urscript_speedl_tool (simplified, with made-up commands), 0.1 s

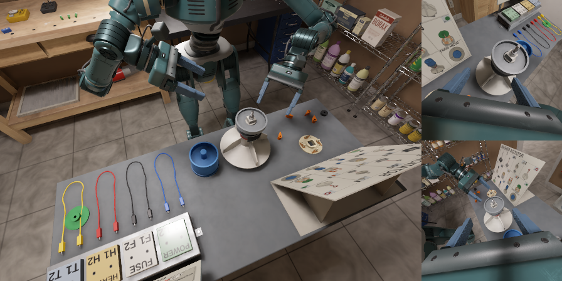R -40 324 396, 83 56 2, 2 0 -100, 88. L 196 465 443, -38 71 -59, -85 -1 53, 91. Base. Camera 676, -3 83 55, 100 3 0

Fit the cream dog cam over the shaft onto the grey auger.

right: speedl(in_tool([0.000, 0.000, 0.000, 0.00, 0.00, 0.00]), a=5)
right: rq_move(51)
left: speedl(in_tool([-0.153, -0.167, 0.021, 0.04, -0.04, -0.07]), a=5)
left: rq_move(52)
set_base([0.000, 0.000, 0.00])
